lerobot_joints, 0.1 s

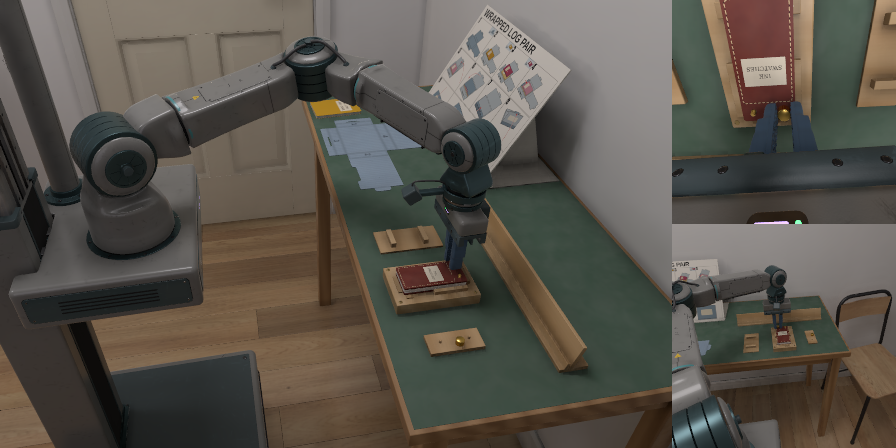R joints -24 79 -86 88 -101 -86 116, 606 -178 52, 0 -1 -100, -1 100 -1, 13. Torso joints 474. Base. Camera 252 -886 715, 16 78 -61, 98 -20 0
{"j1.pos": -24.3, "j2.pos": 79.3, "j3.pos": -85.7, "j4.pos": 88.5, "j5.pos": -100.8, "j6.pos": -85.7, "j7.pos": 115.8, "grip.pos": 12, "t1.pos": 474.3, "forward.pos": 0.0, "left.pos": 0.0, "turn_left.pos": 0.0}

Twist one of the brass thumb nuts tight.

{"j1.pos": -24.5, "j2.pos": 80.8, "j3.pos": -87.0, "j4.pos": 88.7, "j5.pos": -99.0, "j6.pos": -87.2, "j7.pos": 141.7, "grip.pos": 0, "t1.pos": 474.9, "forward.pos": 0.0, "left.pos": 0.0, "turn_left.pos": 0.0}
